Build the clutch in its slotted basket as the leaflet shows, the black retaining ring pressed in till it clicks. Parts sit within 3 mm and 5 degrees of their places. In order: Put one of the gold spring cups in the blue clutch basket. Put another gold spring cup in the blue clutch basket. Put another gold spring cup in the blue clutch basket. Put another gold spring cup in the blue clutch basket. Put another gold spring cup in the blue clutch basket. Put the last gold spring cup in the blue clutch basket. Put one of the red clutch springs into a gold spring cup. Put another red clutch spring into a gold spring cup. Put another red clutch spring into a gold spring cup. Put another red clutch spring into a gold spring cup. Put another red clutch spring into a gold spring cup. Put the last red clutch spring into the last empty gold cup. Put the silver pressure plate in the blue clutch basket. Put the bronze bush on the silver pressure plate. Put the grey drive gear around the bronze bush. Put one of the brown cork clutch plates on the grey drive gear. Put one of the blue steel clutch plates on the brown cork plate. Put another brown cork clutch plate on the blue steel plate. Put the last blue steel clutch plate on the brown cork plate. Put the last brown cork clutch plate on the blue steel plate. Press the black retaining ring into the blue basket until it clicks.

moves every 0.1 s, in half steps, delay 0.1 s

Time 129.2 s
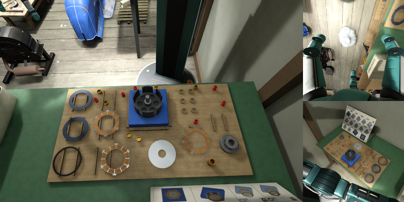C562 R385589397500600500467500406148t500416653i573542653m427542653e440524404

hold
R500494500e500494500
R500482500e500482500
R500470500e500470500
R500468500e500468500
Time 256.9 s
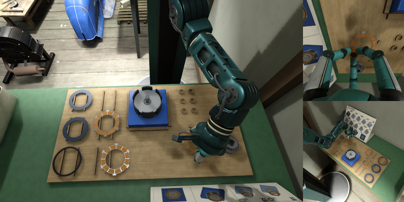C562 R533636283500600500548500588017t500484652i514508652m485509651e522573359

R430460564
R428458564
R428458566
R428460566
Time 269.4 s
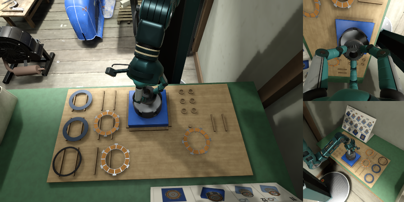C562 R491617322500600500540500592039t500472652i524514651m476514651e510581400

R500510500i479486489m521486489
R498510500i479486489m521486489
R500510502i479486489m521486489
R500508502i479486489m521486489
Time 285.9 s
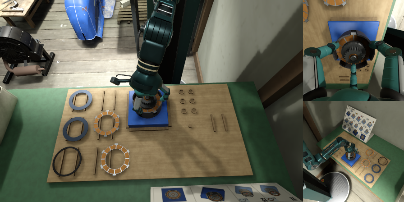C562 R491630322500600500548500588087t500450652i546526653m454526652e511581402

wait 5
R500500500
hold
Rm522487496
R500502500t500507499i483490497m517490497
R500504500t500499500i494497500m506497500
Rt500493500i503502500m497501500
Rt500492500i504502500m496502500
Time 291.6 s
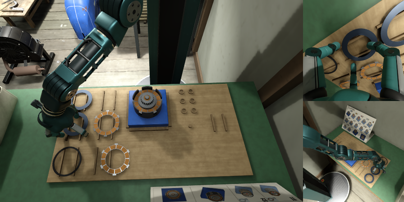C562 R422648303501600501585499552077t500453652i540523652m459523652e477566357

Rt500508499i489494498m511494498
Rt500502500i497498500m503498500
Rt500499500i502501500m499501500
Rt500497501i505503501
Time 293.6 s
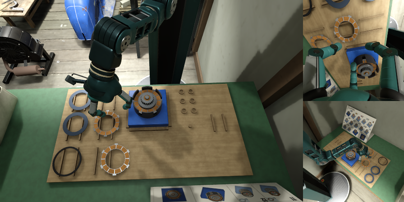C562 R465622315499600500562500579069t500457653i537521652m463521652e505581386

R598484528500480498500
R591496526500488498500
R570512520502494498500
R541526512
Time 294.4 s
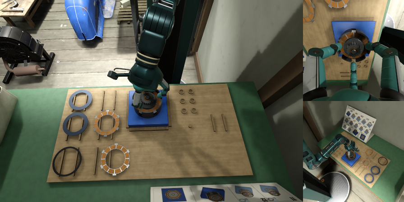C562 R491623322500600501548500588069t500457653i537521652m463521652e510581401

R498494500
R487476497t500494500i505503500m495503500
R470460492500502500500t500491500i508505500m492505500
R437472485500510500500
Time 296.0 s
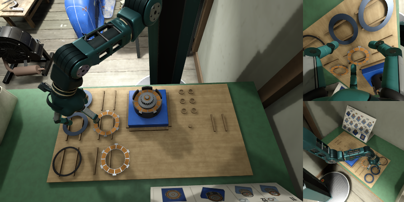C562 R432635310501600501584499555087t500448653i545526652m455526652e489575370

R459528490
R480516494
hold
hold
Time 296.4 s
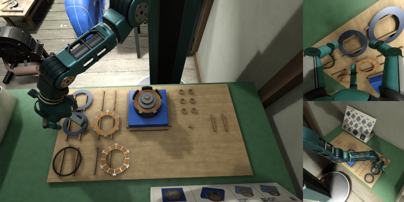C562 R422641308500600500585500552087t500448653i545526652m455526652e481571364

hold
R496512501
R492522500
R492528500502502498500
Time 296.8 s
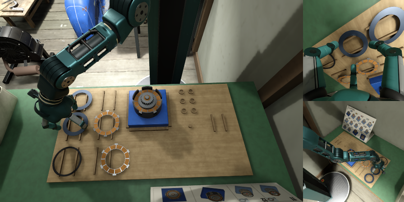C562 R422641308500600500585500552087t500448653i545526652m455526652e481571364

R496526501
R498522500500500500500
R500518500
hold
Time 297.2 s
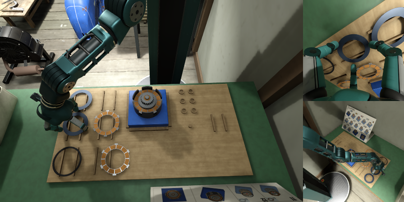C562 R421647308501600501586499552087t500448653i545526652m455526652e479569362

R502502500
hold
hold
Rt500503500i497499500m503499500
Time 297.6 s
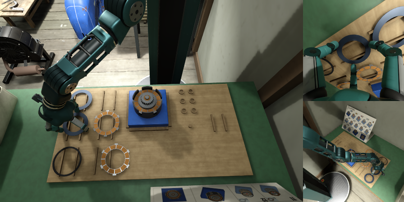C562 R421648308501600500585499552087t500448653i545526652m455526652e479569362

Rt500505500i496497500m504497500
hold
Rt500505499i496498500m504498500
Rt500505499i500500501m504498500
Rt500503500i496498500
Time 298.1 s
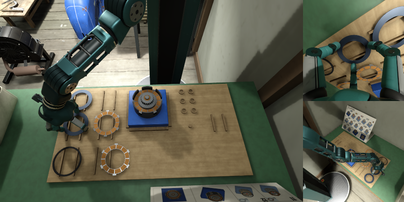C562 R421648308500600500585499552079t500454652i542524652m458524652e479569362

Rt500507499i488493498m511494498
Rt500512498i480489496m519489496
Rt500514497i478487495m521488495
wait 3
R500498500
R502478502
R509452502
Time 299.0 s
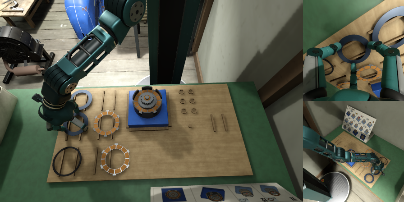C562 R421648308501600501585499552076t500456652i542524653m459524652e479569362

R530430506
R551424510
R575434517500494500500
R590448520500486500500
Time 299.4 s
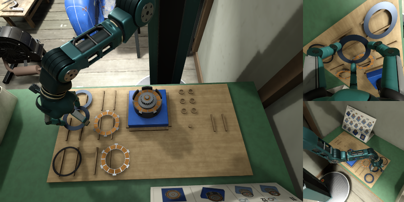C562 R428634309500600500585500552076t500456652i542524653m459524652e485573367

R601462522502478500500
R605470523502472500500
R605474523500468500500
R605474523500466498500
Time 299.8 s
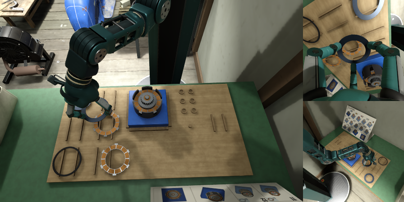C562 R449626314499600500575500566076t500456652i542524653m459524652e498579378

R605474523500466498500
R605474523502468498500
R605476523502470498500
R605476521500472500500
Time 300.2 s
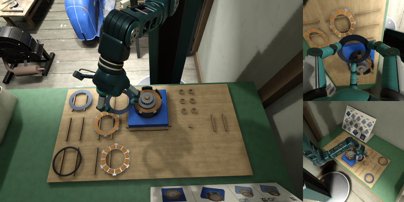C562 R471620318499600500558500581076t500456652i542524653m459524652e507581389

R596488520500482500500
R583502517500490498500
R556520513
R528532504
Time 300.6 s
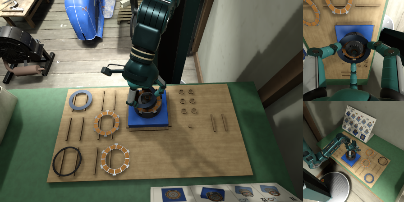C562 R490619322499600500548501588076t500456652i542524653m459524652e510581398

R508526500
hold
hold
hold
R500502500
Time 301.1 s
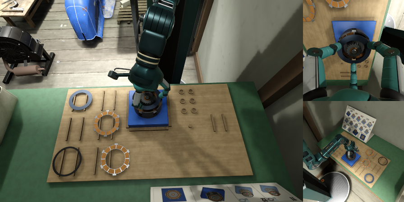C562 R492623322500600500548500588076t500456652i542524653m459524652e510581401

R500506500502500500500
R500510500
R498512500
R500510500500500502500
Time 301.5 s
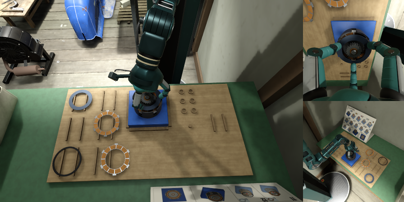C562 R492624322500600501548499588076t500456652i542524653m459524652e510581401

R500508500
R500508500
R500510500
R500510500
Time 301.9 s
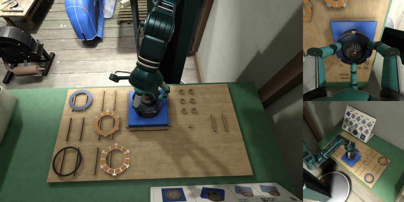C562 R491626322499600501548500588076t500456652i542524653m459524652e510581401

R500510500
R498510500
R500512500
R500514500
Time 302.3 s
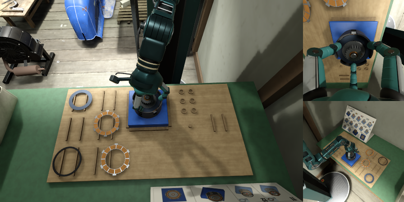C562 R491628322499600501548500588076t500456652i542524653m459524652e511581402

R500516500
hold
hold
hold
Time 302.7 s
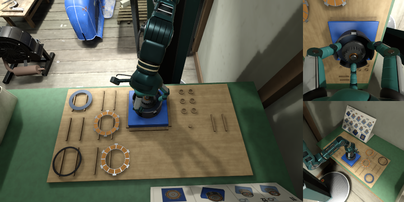C562 R491630322500600501548500588076t500456652i542524653m459524652e511581402

R500500500500500500500
hold
hold
hold
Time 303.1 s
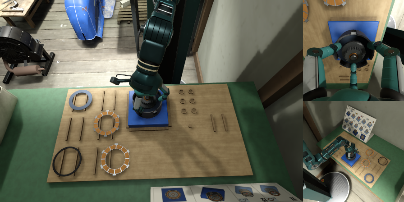C562 R491630322500600501548500588076t500456652i542524653m459524652e511581402

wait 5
Rt500509498i484491496m515491497
R500502500t500497500i496498499m503498500
Rt500488500i506504500m493504500
Rt500486500i508505500m491505500
Rt500485500i510506500m489506500
R500502498t500489500i508505500m491505500
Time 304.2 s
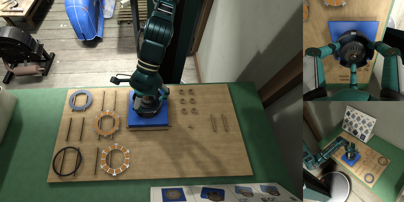C562 R491630322500600501548500588086t500449652i545526653m456525653e511581402

Ri505503499m494504499
R498498500t500501500i501500500m499501500
R494476499t500504500i498499500m502499500
R485452495500504500500
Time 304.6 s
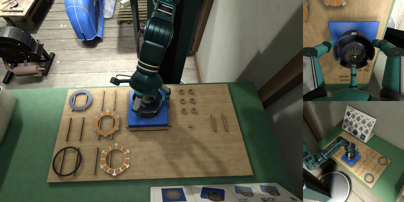C562 R491630322500600501548500588105t500439652i552530652m447530652e511581402

R460446484500512500500
R433456473500522500500
R415476467500528500500m501499500
R407496465500532500500
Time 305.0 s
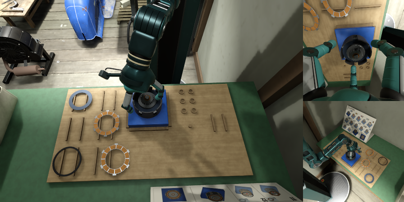C562 R484621320500600500555500584099t500442652i550529653m449529652e510581395

R405512465500536500500
R407518465500536502500
R414534469498534502500
R424552471498532502500
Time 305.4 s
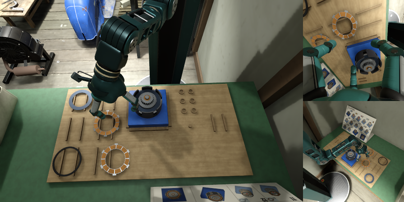C562 R464622313500600501574499568099t500443652i550529653m450529652e504580382

R445568481498526502500
R466572487500518502500
R485564495
R495548497
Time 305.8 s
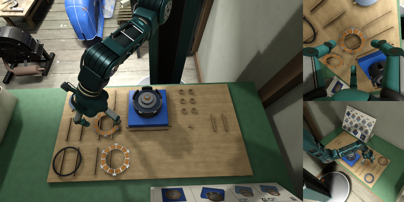C562 R452634308500600501585499553099t500443652i550529653m450529652e499578375

R500526500
R502510500498500500500
hold
R500500500
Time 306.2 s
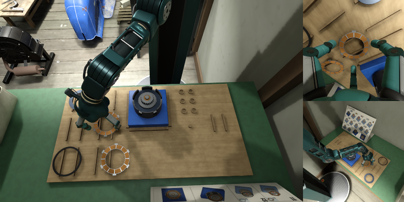C562 R451641308500600501586500552099t500443652i550529653m450529652e498578374

hold
R500510500
R500520502500498500500
R500526502
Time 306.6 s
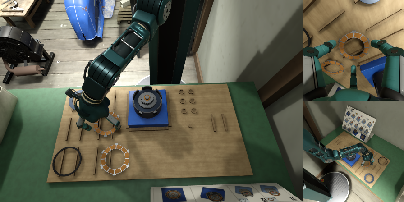C562 R451642308500600500586500552099t500443652i550529653m450529652e498578375

R500526502502498498500
R500522500
R500518500500500500500
R500510500
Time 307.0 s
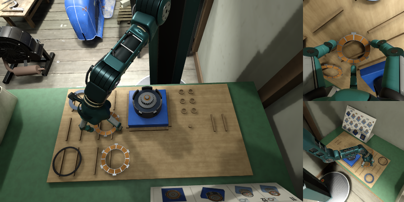C562 R451647308501600501585499553099t500443652i550529653m450529652e498578374

R500504500
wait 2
Rt500501500i498499500m502499500
Rt500507500i496498500m504497500
Rt500509500
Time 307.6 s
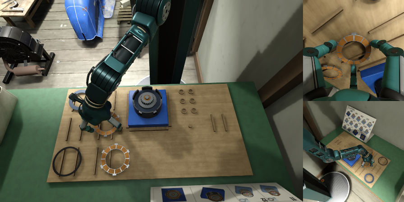C562 R451648308501600501585499553098t500443652i550529653m451529652e498578374

Rt500504500i496498500m505497500
Rt500504500i496498500m505497500
Ri496498500
Ri496497500m501500500
Rt500502500m504498500
Rt500508499i488493499m512493499
Rt500515498i480489497m520488497
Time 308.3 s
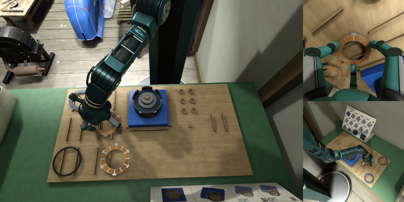C562 R451648308501600501585499553087t500451652i546527652m454527652e498578374

Rt500516497i478487496m523487496
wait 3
R500500500
R500480500
R500454500500502500500
R502424502500510502500
R511406504500520500500
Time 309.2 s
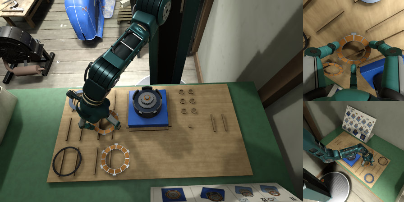C562 R451644308501600501585499552087t500451652i546527653m454527652e498578374

R531402510500528500500
R553412519500532500500
R578434528500536500500
R593454533500538500500
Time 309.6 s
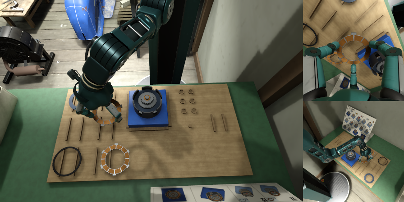C562 R459623311500600500594500533087t500451652i546527653m454527652e501579376

R602472536502536500500
R604482537502534500500
R600496536502528500500
R589508532500520500500
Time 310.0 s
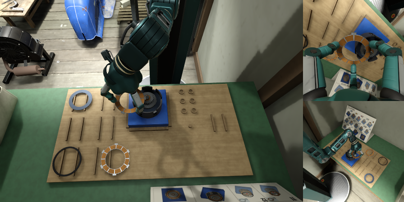C562 R480617318499600500600501509087t500451652i546527653m454527652e507580381

R564524521
R535532513502504498500
R515524505
R504510501
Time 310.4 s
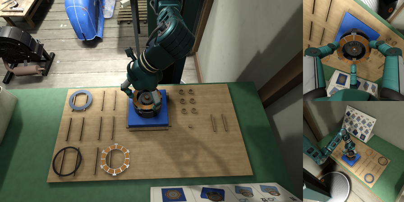C562 R491622322499600500600501502087t500451652i546527653m454527652e509581386

hold
hold
hold
R500504500
R498508500
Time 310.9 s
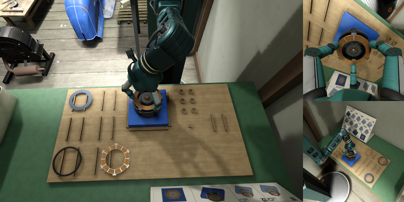C562 R491623322500600500600500502087t500451652i546527653m454527652e509581387

R498512502502500498500
R500512502
R500510500
R500508500
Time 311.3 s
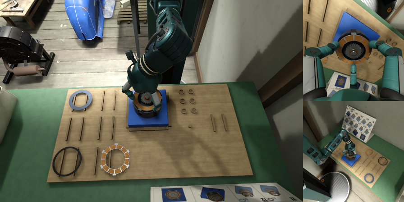C562 R491625323501600501600499502087t500451652i546527653m454527652e509581387

R500508500
R500508500
R500510500
R500510500
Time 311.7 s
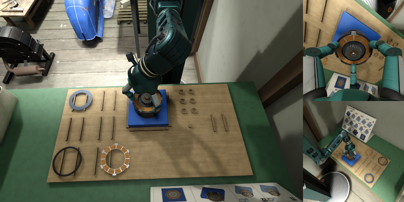C562 R491627323501600501600499502087t500451652i546527653m454527652e509581387

R500510500
R500510500
R500510500
R500508500
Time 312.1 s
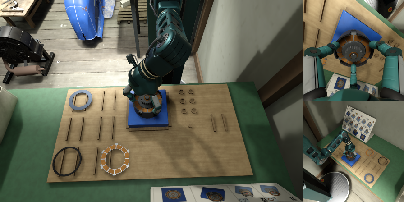C562 R491629322501600501600499502087t500451652i546527653m454527652e509581388

hold
hold
R500500500
hold
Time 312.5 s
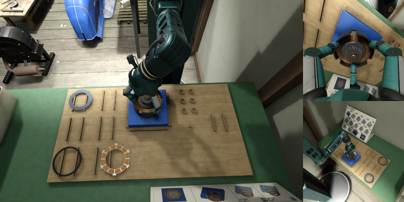C562 R491629322501600500600499502087t500451652i546527653m454527652e509581388

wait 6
Rm522487496
R500502500t500509499i485491498m515491498
Rt500499500i496498500m504498500
R500504500t500492500i503502500m497502500
R500504500500500500500t500491500i504502500m496502500
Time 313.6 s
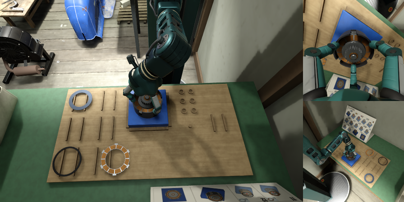C562 R491629322501600501600499502087t500451652i546527653m454527652e509581388

Rt500490500i505503500m495503500
Rt500493500m495503500
R500502500t500497500i503502500m495503500
R498496500t500501500i501500500
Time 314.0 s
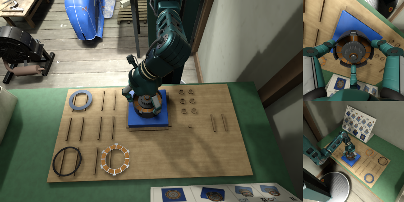C562 R491629323501600500600499502099t500440652i550529653m452528652e509581388

R492474500i499500500m497502500
R478452503t500502500m500500501
R450452506m502499500
R423470512t500501500
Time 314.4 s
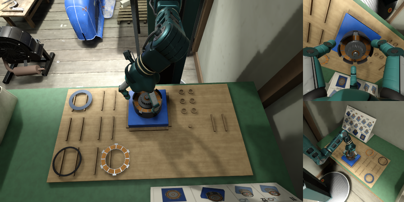C562 R488623323501600500600499502101t500442652i550529653m448530653e509581387

R405494516500506500500
R403512514500512502500
R403524514500516502500
R403526514500518502500
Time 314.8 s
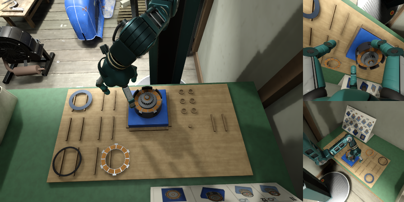C562 R469622326501600501600499497099t500442652i550529653m450529652e507581386

R401526515500522502500
R401526515498522502500
R401526515498522502500
R403526516500522502500
